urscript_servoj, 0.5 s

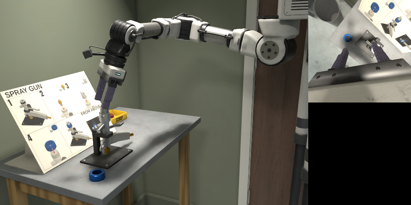R joints 22 101 -88 102 -96 78 35, 752 278 1033, 32 14 -94, 70 -70 13, 67. Torso joints 688. Base. Camera 273 1129 1284, 32 -91 -26, -94 -33 -3
servoj([0.3888, 1.7593, -1.5387, 1.7745, -1.6835, 1.3630, 0.6158])
rq_move(99)
set_torso([0.688])
set_base([0.000, 0.000, 0.0000])

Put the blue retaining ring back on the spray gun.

servoj([0.1149, 1.6280, -1.6846, 1.4336, -1.5880, 1.3908, -0.2639])
rq_move(89)
set_base([0.000, 0.000, -0.0001])
